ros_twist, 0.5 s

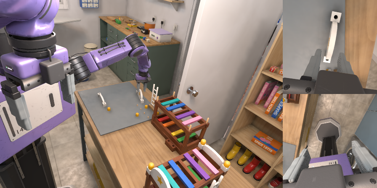R 348 -90 544, 0 0 -100, 0 -100 0, 94. L 134 763 91, 0 0 -100, 71 70 0, 38. Base. Camera 644 -273 793, -37 76 -54, 87 49 10

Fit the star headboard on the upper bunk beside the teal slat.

right_twist: {linear: {x: 0.000, y: 0.000, z: 0.000}, angular: {x: 0.00, y: 0.00, z: 0.00}}
right_gripper: {position: 0.094}
left_twist: {linear: {x: 0.000, y: 0.001, z: -0.053}, angular: {x: 0.00, y: 0.00, z: 0.00}}
left_gripper: {position: 0.038}
cmd_vel: {linear: {x: 0.000, y: 0.000}, angular: {z: 0.000}}
